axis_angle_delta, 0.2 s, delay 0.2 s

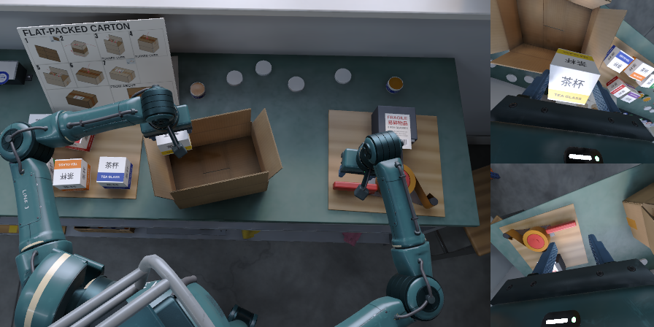R 544 -274 258, 1 1 -100, -24 97 1, 60. L 469 197 308, 10 10 -99, -56 83 2, 79. Base. Camera 171 -113 1265, 28 11 -95, 35 -94 0

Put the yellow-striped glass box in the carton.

right position: 0.0 0.0 0.0
left position: 0.2 -3.0 -4.7; rotation: -0.29 -0.38 0.88 0.4; gripper: 7.6
base: 0.0 0.0 0.0
